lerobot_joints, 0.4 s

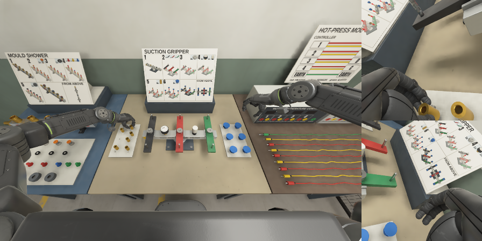R joints 108 76 -119 103 104 -42 -20, 508 -328 224, 0 0 -100, 77 64 0, 40, tips 13 13 105, 20 65 105, 5 66 105, -8 33 55, -18 32 50. L joints 71 56 -104 75 118 -27 -48, 554 306 41, 0 0 -100, -71 71 0, 11, tips 13 -28 104, 20 -52 105, 5 -51 106, -8 -34 51, -18 -33 46. Torso joints 805. Base. Head 0 52. Camera 129 0 648, 61 0 -79, 0 -100 0
{"right_j1.pos": 108.0, "right_j2.pos": 75.6, "right_j3.pos": -119.2, "right_j4.pos": 103.3, "right_j5.pos": 104.1, "right_j6.pos": -41.8, "right_j7.pos": -20.2, "right_grip.pos": 50, "right_thumb_x.pos": 12.6, "right_thumb_y.pos": 13.2, "right_thumb_z.pos": 104.6, "right_index_x.pos": 20.0, "right_index_y.pos": 65.4, "right_index_z.pos": 104.8, "right_middle_x.pos": 4.9, "right_middle_y.pos": 66.0, "right_middle_z.pos": 105.5, "right_ring_x.pos": -8.0, "right_ring_y.pos": 33.5, "right_ring_z.pos": 55.3, "right_little_x.pos": -17.9, "right_little_y.pos": 32.4, "right_little_z.pos": 49.6, "left_j1.pos": 70.7, "left_j2.pos": 55.9, "left_j3.pos": -104.1, "left_j4.pos": 75.3, "left_j5.pos": 118.3, "left_j6.pos": -27.0, "left_j7.pos": -47.9, "left_grip.pos": 13, "left_thumb_x.pos": 13.1, "left_thumb_y.pos": -28.0, "left_thumb_z.pos": 104.4, "left_index_x.pos": 19.7, "left_index_y.pos": -51.9, "left_index_z.pos": 105.1, "left_middle_x.pos": 4.9, "left_middle_y.pos": -50.7, "left_middle_z.pos": 105.6, "left_ring_x.pos": -8.3, "left_ring_y.pos": -33.7, "left_ring_z.pos": 51.4, "left_little_x.pos": -17.5, "left_little_y.pos": -33.0, "left_little_z.pos": 46.4, "t1.pos": 804.9, "forward.pos": 0.0, "left.pos": 0.0, "turn_left.pos": 0.0, "pan.pos": -0.1, "tilt.pos": 52.1}

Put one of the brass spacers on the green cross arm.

{"right_j1.pos": 108.0, "right_j2.pos": 75.5, "right_j3.pos": -119.1, "right_j4.pos": 103.2, "right_j5.pos": 104.2, "right_j6.pos": -41.8, "right_j7.pos": -20.3, "right_grip.pos": 50, "right_thumb_x.pos": 12.8, "right_thumb_y.pos": 13.2, "right_thumb_z.pos": 104.6, "right_index_x.pos": 20.0, "right_index_y.pos": 66.2, "right_index_z.pos": 105.1, "right_middle_x.pos": 4.9, "right_middle_y.pos": 66.0, "right_middle_z.pos": 105.5, "right_ring_x.pos": -8.1, "right_ring_y.pos": 33.6, "right_ring_z.pos": 54.6, "right_little_x.pos": -17.8, "right_little_y.pos": 32.5, "right_little_z.pos": 49.7, "left_j1.pos": 84.8, "left_j2.pos": 61.5, "left_j3.pos": -109.2, "left_j4.pos": 86.2, "left_j5.pos": 111.2, "left_j6.pos": -32.5, "left_j7.pos": -35.0, "left_grip.pos": 0, "left_thumb_x.pos": 14.1, "left_thumb_y.pos": -40.4, "left_thumb_z.pos": 100.4, "left_index_x.pos": 18.8, "left_index_y.pos": -46.7, "left_index_z.pos": 103.4, "left_middle_x.pos": 4.6, "left_middle_y.pos": -44.0, "left_middle_z.pos": 102.8, "left_ring_x.pos": -8.3, "left_ring_y.pos": -33.7, "left_ring_z.pos": 49.2, "left_little_x.pos": -17.5, "left_little_y.pos": -33.6, "left_little_z.pos": 44.2, "t1.pos": 804.7, "forward.pos": -0.1, "left.pos": 0.1, "turn_left.pos": 0.0, "pan.pos": 0.0, "tilt.pos": 52.0}
